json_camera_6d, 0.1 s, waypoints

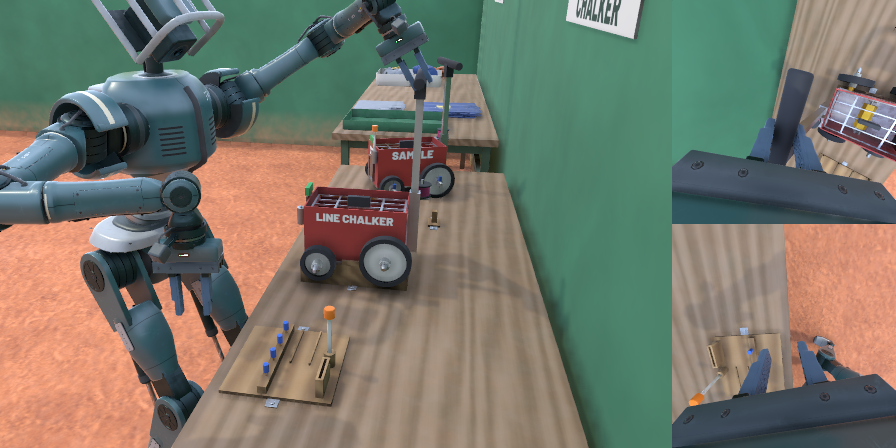R -250 146 997, 2 95 30, -100 1 3, 38. L 198 -331 1321, 50 83 24, -85 41 33, 26. Base. Camera 1459, 0 -92 -38
{"right": {"position": [-0.250, 0.146, 0.997], "rotation": [-0.022, 0.305, -0.952, -1.000, 0.009, 0.026], "gripper": 0.038}, "left": {"position": [0.198, -0.331, 1.321], "rotation": [-0.178, 0.368, -0.913, -0.850, 0.409, 0.331], "gripper": 0.026}, "base": [0.000, 0.000, 0.000]}

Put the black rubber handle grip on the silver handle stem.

{"right": {"position": [-0.249, 0.146, 0.997], "rotation": [-0.030, 0.307, -0.951, -0.999, 0.011, 0.035], "gripper": 0.038}, "left": {"position": [0.199, -0.322, 1.325], "rotation": [-0.194, 0.361, -0.912, -0.850, 0.402, 0.340], "gripper": 0.001}, "base": [0.000, 0.000, 0.000]}
